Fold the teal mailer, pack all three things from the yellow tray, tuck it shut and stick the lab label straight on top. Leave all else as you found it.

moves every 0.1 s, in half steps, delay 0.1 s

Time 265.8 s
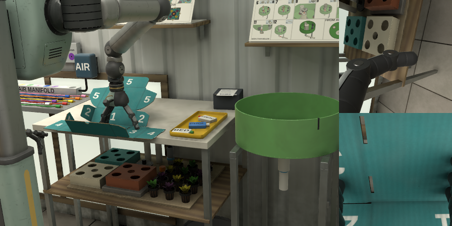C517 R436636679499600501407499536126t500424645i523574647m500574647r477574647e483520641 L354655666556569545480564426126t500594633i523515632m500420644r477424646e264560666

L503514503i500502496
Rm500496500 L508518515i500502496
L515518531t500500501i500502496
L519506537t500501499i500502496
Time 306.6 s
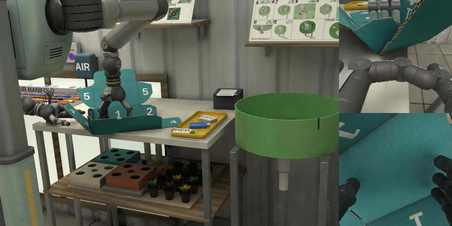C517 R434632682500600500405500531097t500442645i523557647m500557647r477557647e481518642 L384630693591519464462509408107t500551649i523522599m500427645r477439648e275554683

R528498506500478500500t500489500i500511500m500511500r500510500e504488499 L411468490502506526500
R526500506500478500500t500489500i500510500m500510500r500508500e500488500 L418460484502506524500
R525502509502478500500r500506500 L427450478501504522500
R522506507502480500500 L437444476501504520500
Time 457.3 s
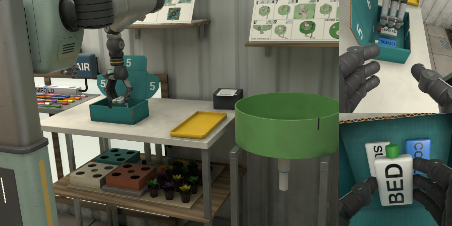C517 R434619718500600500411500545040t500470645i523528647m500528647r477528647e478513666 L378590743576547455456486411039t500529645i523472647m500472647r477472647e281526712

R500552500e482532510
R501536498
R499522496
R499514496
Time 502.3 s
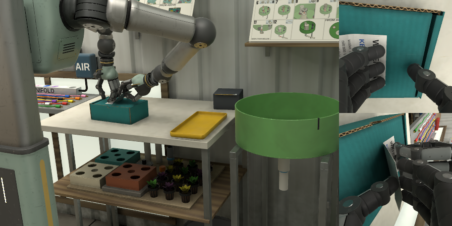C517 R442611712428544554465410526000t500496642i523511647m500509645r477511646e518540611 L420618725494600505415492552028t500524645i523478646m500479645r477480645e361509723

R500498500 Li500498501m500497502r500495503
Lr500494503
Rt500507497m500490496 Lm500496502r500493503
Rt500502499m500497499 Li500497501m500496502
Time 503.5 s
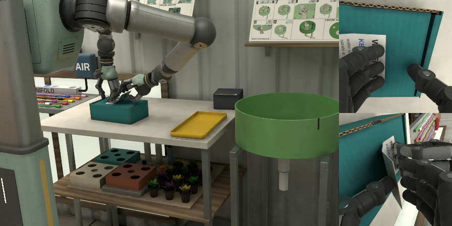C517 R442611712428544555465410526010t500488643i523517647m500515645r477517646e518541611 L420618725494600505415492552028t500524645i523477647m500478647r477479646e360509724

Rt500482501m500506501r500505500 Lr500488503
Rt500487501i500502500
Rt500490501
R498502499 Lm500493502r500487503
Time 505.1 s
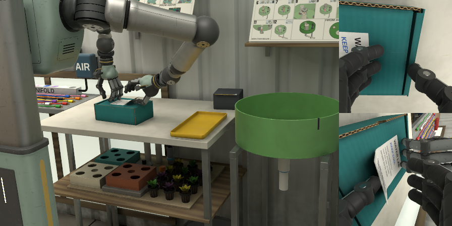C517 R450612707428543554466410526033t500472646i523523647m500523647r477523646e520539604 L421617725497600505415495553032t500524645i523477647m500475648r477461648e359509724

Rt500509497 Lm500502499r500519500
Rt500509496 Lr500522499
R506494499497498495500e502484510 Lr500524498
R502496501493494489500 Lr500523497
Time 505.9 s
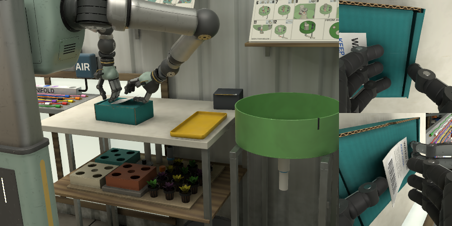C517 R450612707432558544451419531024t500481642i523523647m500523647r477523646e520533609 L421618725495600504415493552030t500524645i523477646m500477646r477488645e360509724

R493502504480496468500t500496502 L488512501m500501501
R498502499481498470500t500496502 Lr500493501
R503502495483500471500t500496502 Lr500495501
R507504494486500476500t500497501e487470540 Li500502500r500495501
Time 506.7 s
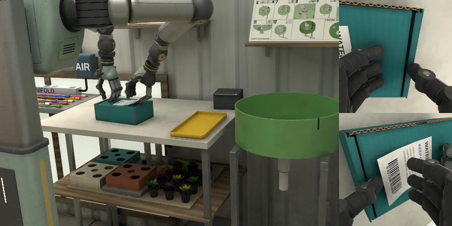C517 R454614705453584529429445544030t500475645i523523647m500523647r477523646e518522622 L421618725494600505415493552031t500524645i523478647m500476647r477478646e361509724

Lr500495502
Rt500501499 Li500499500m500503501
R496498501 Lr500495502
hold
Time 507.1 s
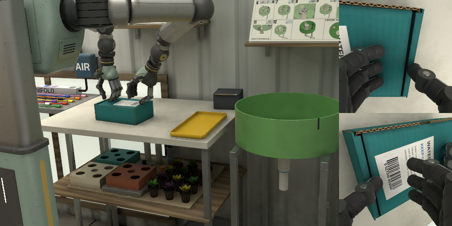C517 R454614704453584529429445544030t500475645i523523647m500523647r477523646e518522622 L421618725494600505415493552031t500524645i523477647m500476647r477478646e361509724

R498498500500500498500 L488512501m500504501
R502494500497500495500 L488504501499500502500
R506490499493498489500 L488494501495500497500r500495501
R509484496489496480500 L490478500489500486500m500503500r500496501
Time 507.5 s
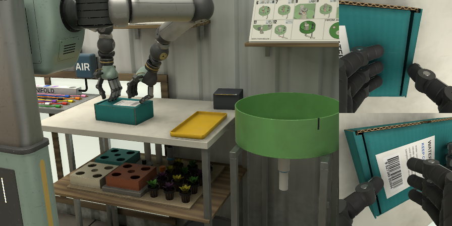C517 R455613704455585527427448545029t500476645i523523647m500523647r477523646e518521622 L421618725495600504415494552028t500524645i523477647m500478648r477476647e360509724

R511480495483496471500 L490462502483500473500m500499499r500499500
R507482494482496467500 L483468506478500460500m500498499r500503499
R503488495482496465500 L476484510473500453500
R501494498482496465500 L472496511470500451500r500503499e366538505
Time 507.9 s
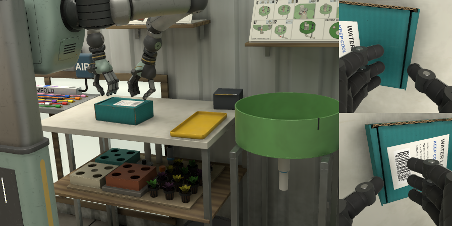C517 R458610703473595516417469547029t500476645i523523647m500523647r477523646e513514631 L419612726517598490416520551028t500524645i523477647m500478647r477475647e342509728

R500498500482496467500e440468578 L474498512470500451500
R500504500482498467500 L478500511472500449500
R500508498483498469500 L480502511472500449500
R498508499486498476500 L479506509472500451500
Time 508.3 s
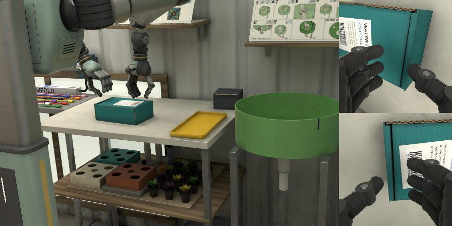C517 R459611703497600502412497548029t500476645i523523647m500523647r477523646e502507646 L415611728551581470431559542029t500524645i523477647m500478647r477476647e315518727

R500506498492498483500 L481510508472500451500
R501508498 L485524506473500455500
R501512498 L490534502476500460500
R501520498500500500500 L501536496486500475500
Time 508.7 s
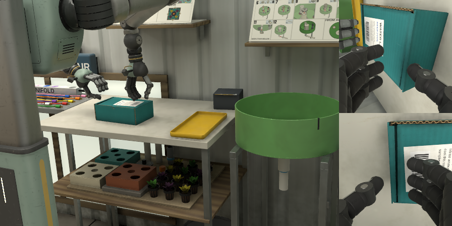C517 R458613703507600496412508546029t500476645i523523647m500523647r477523646e494507654 L411614730573551455456586526029t500524645i523477647m500477647r477476647e303532722

R501524498 L510532491495500489500
R500518498 L512518491
R495510497500502500500 L510508491
R489504498500504500500 L507500494500498500500
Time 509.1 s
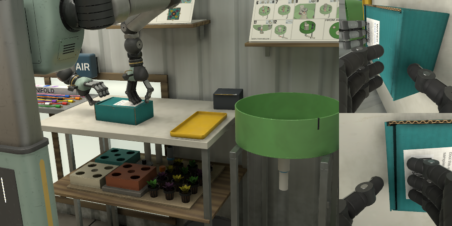C517 R458617703507600496412508547029t500476645i523523647m500523647r477523646e493509655 L413619729577543453464590522029t500524645i523477647m500477647r477476647e305540721

R486502501500506500500r500500501
R486502503500506500500 L500498498500500500500
R486502503500506500500r500502502 L500498498
R488500503r500504502
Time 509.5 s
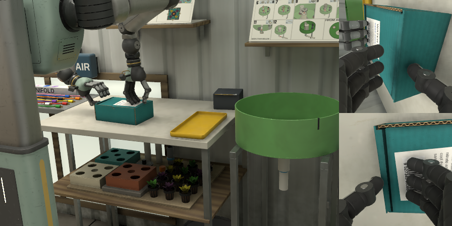C517 R456617704507600496414508550028t500476645i523523647m500522646r477520645e492510657 L414620729577542453464591522029t500524645i523477647m500477647r477476647e305541721

R492500500500502500500m500502501r500505502
Rm500502501r500506502
Rr500507502
R498502499r500507502
Rr500508502
Rr500508502
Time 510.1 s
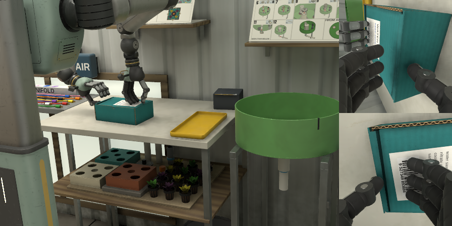C517 R454617705508600496415509552029t500476645i523523647m500522647r477520646e491511658 L414619729577543453464591522029t500524645i523477647m500477647r477476647e305541721

Rm500502500r500509502
L501498498
Rr500509502 L503498497
Rm500502500r500510502
hold
Rm500501501r500510502
hold
R500500498
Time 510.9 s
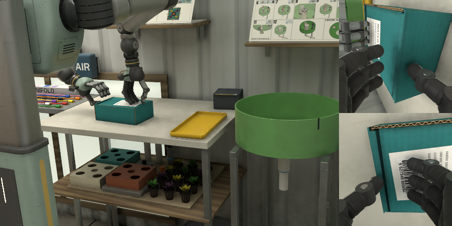C517 R454617705508600496415508552030t500476645i523523647m500524647r477523646e491511658 L414619729577543453464591522029t500524645i523477647m500477647r477476647e305541721

R505496497498496500500
R513494493498494500500
R522494489m500499500r500505502
R525498486500498500500m500499499r500502501
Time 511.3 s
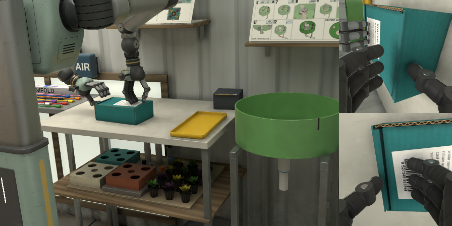C517 R456616704507600496414509550031t500476645i523523647m500524647r477529648e491510657 L414619729577542453464591522029t500524645i523477647m500477647r477476647e305541721

R521504485r500498500e510498491
R512510489r500496500e503498497
R503512495r500494499e499504502
R494514499r500493499
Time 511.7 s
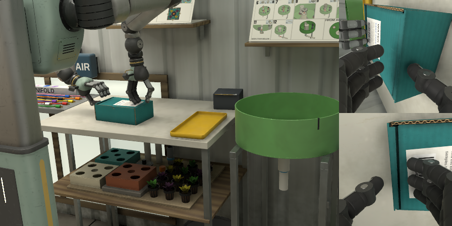C517 R459616703507600497413508549030t500476645i523523647m500523646r477531648e494509655 L414619729577543453464591522029t500524645i523477647m500477647r477476647e305541721

R483512506r500493499
R476510510r500494500
R468508512
R464506514m500502501
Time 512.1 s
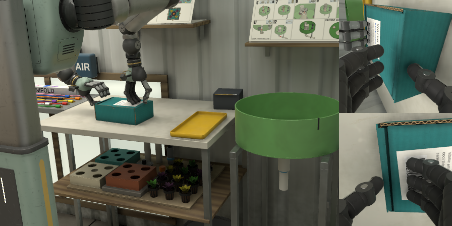C517 R456617704507600496413508549028t500476645i523522646m500521646r477519645e491510657 L414619729577543453464591522029t500524645i523477647m500477647r477476647e305541721

R460506515i500503501r500505503
R461504517m500504502r500507503
R460504515i500504501m500505502r500509503
R462506515i500504501m500505502r500511503
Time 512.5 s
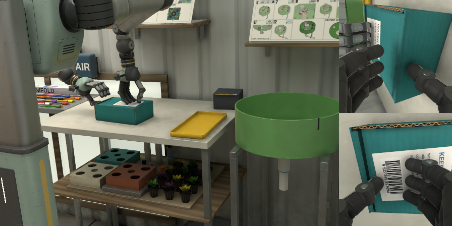C517 R449617708508600496413509549027t500476645i523521646m500520646r477516645e485511662 L414619729577543453464590522029t500524645i523477647m500477647r477476647e305541721

R462506515m500506502r500511503
R462506515r500512503
R462506515m500506502r500513503
R466506514m500506502r500513503
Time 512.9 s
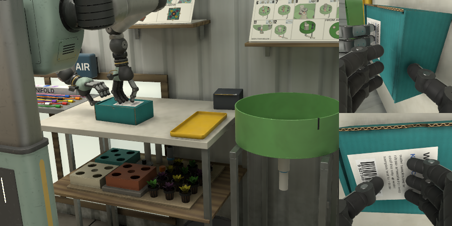C517 R440617713508600496413509549028t500476645i523523647m500521646r477519646e477513666 L414619729577543453464590522029t500524645i523477647m500477647r477476647e305541721

R476508510m500507502r500513503
R484508504r500513503
R492508500m500507502r500513503e487498507
Rm500507502r500513503e491500506
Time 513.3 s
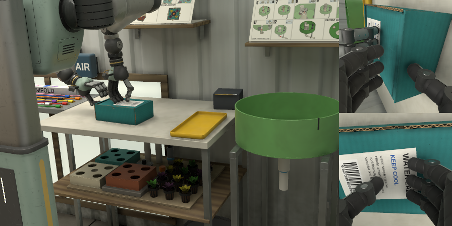C517 R437617715508600496414509550028t500476645i523524647m500522646r477521646e474512668 L414619729577543453464591522029t500524645i523477647m500477647r477476647e305541721

Rr500514503
Ri500499500m500507502
R495502497t500496500i500502499m500511501r500517502 L496500501t500504500i500497500m500496500r500497500
R495490497t500493501i500506500m500516501r500522502 L487496505t500507500i500493500m500492500r500493500
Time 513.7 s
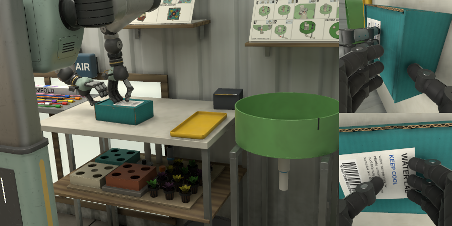C517 R436617715508600496414508550029t500476645i523524647m500522647r477522646e474512668 L414619729577543453464591522029t500524645i523477647m500477647r477476647e306540721

R499468496t500490501i500509500m500519500r500525501e500474498 L471490515t500510500i500490500m500490500r500490500
R506438492t500488500i500511500m500511499r500515499e499442494 L454482523t500512500i500489500m500489500r500489500
R520418481t500488500i500511500r500502499e518432481 L439464520503500503500t500512500i500489500m500489500r500489500
R539410466t500487500i500512500m500504499r500499499e539422464 L432444510506500509500t500513500i500488500m500488500r500489500
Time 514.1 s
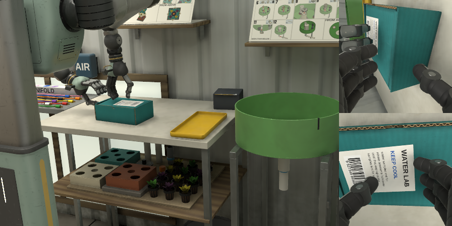C517 R436611715507600496413509549056t500467645i523532647m500541647r477546648e474506667 L408618733577543453464591522048t500533645i523468647m500468647r477467647e302539720

R560420449500500502500t500487500i500512500m500506500r500501500e558426448 L434432499508500515500t500513500i500488500m500488500r500488500
R574434440503500505500m500506500r500503500e573442434 L437422492508500517500
R580452430504502509500e595466414 L448432489508502515500
R585464425508504515500e605486396 L465450490507502511500
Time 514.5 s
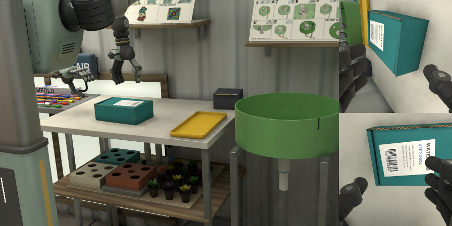C517 R448594705506600497413506549075t500453645i523546647m500546647r477547647e487490655 L393605734573552456456586527075t500547645i523454647m500454647r477454647e288526717

R583474425509502521500e611506376 L482470492504500507500
R583482423512502524500e607526358 L493486496
R570490430511504520500
R550496449508504515500
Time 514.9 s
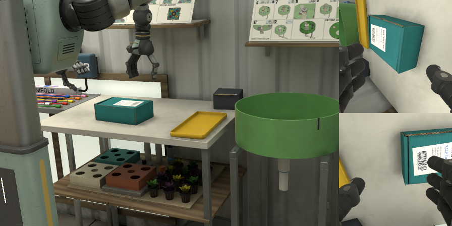C517 R466587689492600505414491550079t500451645i523547647m500548647r477548647e511491628 L388598733570557458451582530079t500549645i523453647m500453647r477452647e283521714

R528498471504502509500
hold
R500498498
hold
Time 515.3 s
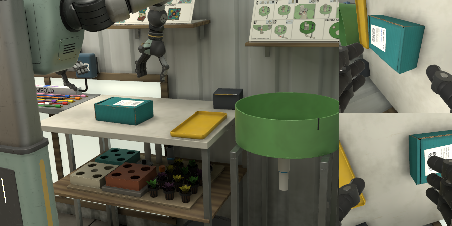C517 R473587682484598510416482551079t500451645i523547647m500548647r477548647e518495613 L388598733570557458451582530079t500549645i523453647m500453647r477452647e283521714

hold
hold
R501500496
R503500495
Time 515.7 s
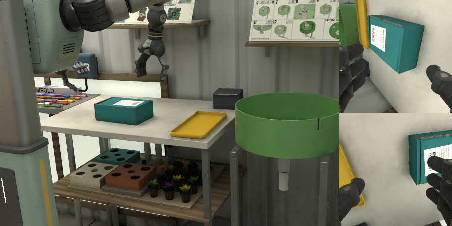C517 R473587682485598509416482551079t500451645i523547647m500548647r477548647e518494613 L388598733570557458451582530079t500549645i523453647m500453647r477452647e283521714

R505500495 L499498496
hold
hold
hold
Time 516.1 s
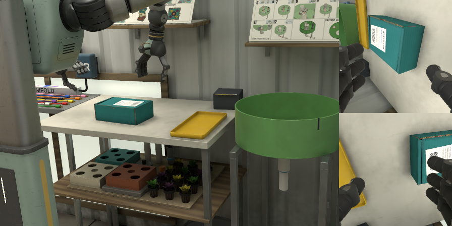C517 R473587682485598509416482552079t500451645i523547647m500548647r477548647e518495612 L388598733570557458451582530079t500549645i523453647m500453647r477452647e283521714

hold
hold
hold
hold
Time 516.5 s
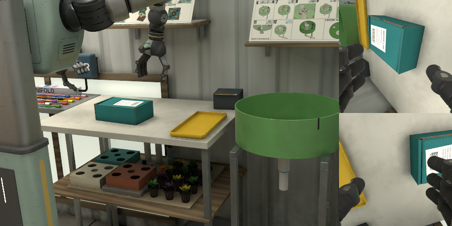C517 R473587682485598509416482551079t500451645i523547647m500548647r477548647e518495612 L388598733570557458451582530079t500549645i523453647m500453647r477452647e283521714

hold
hold
hold
hold
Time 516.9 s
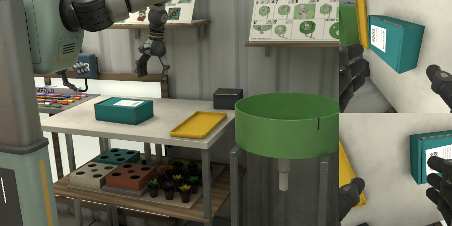C517 R473587682485598509416482551079t500451645i523547647m500548647r477548647e518495612 L388598733570557458451582530079t500549645i523453647m500453647r477452647e283521714

done
